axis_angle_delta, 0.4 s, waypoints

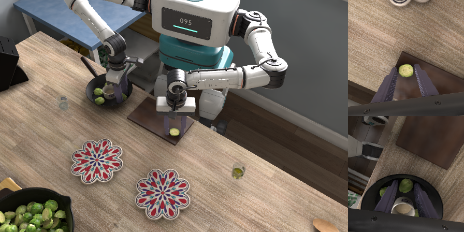R 386 -175 18, 0 0 -100, 100 9 0, 42. L 476 93 29, 0 0 -100, 37 -93 0, 45. Base. Camera 1140 329 978, -60 -22 -77, -37 93 3

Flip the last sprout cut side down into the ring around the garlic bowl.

left position: 0.0 0.0 0.0; gripper: 3.9
